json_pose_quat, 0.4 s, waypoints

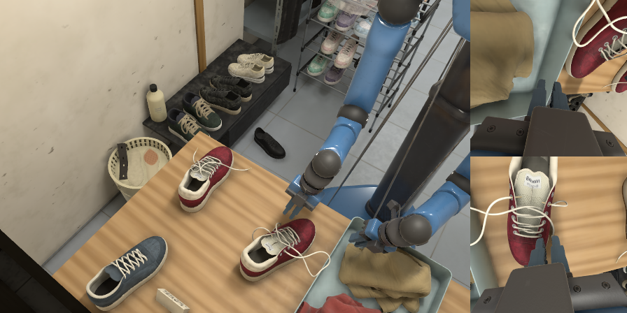R 554 -32 950, 35 -7 -93, 31 -93 18, 12. L 440 142 922, 16 -45 -88, 42 -78 47, 13. Base. Camera 1045 342 2039, -35 -47 -81, -82 57 2
{"right": {"position": [0.554, -0.032, 0.950], "rotation": [0.064, 0.968, 0.173, 0.170], "gripper": 0.012}, "left": {"position": [0.440, 0.142, 0.922], "rotation": [0.243, 0.943, 0.227, 0.027], "gripper": 0.013}, "base": [0.000, 0.000, 0.000]}

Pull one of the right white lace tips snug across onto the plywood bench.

{"right": {"position": [0.581, 0.008, 0.942], "rotation": [0.156, 0.846, 0.485, 0.158]}, "left": {"rotation": [0.243, 0.944, 0.224, 0.026]}}
